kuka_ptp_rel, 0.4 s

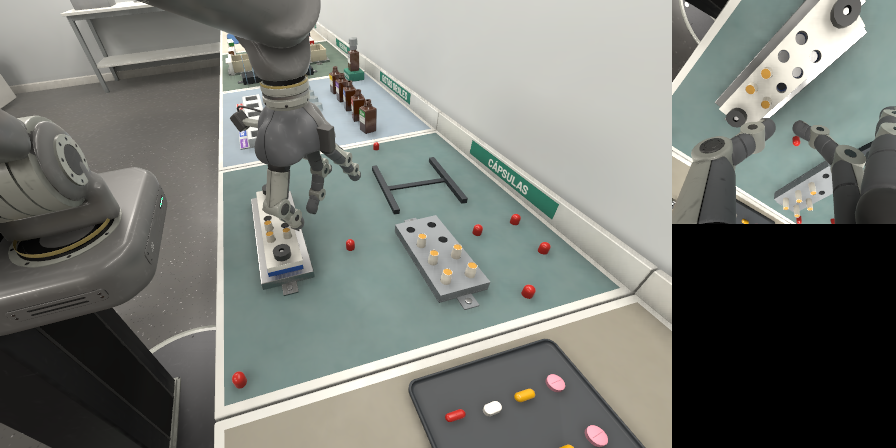R joints 88 43 100 133 -70 78 -26, 410 -49 82, -1 0 -100, 74 68 0, 21, tips 0 -23 176, 30 117 163, 0 21 178, -30 119 162. Torso joints 665. Base. Camera 361 -472 407, 18 74 -65, 96 -28 -6

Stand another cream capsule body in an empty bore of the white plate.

PTP_REL {A1 -11.79, A2 2.39, A3 -13.11, A4 -14.92, A5 -3.34, A6 3.46, A7 -8.42}
GRIP(22.0)
SET_index({index_x 0.0, index_y 4.1, index_z -3.0})
SET_ring({ring_x 0.0, ring_y 1.3, ring_z -1.1})
